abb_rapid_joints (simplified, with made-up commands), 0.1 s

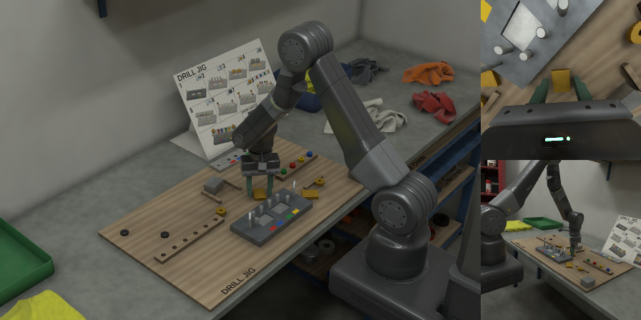R joints -2 51 91 0 38 -138, 547 -47 30, 0 0 -100, 65 76 0, 49. Torso joints 481. Base. Camera -458 1136 1163, 56 -62 -55, -74 -68 0
MoveAbsJ [-2.1,51.1,91.2,0.1,37.7,-137.7], v10, fine, tool0;
g_MoveTo 49.4;
Set_torso [481.0];
Set_base [0.0,0.0,0.0];

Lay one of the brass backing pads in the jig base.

MoveAbsJ [-2.2,51.3,91.2,0.1,37.7,-137.6], v10, fine, tool0;
g_MoveTo 9.4;
Set_base [0.0,0.1,0.0];
